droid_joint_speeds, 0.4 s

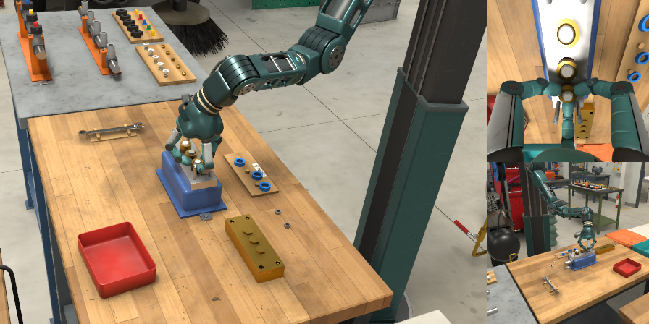R joints -39 30 70 -32 -75 -126, 510 279 92, 0 1 -100, -97 23 0, 21, tips 0 -20 135, 16 9 136, -16 9 136. Torso joints 837. Base. Camera 582 1321 807, -14 -82 -55, -99 10 9

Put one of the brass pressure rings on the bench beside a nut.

[0.00, 0.02, 0.14, 0.02, -0.13, -0.08, 0.95, 0.000, 0.000, 0.000, 0.000, 0.000, 0.000, -0.002, 0.001, 0.001, 0.000, 0.000, 0.000, 0.000]
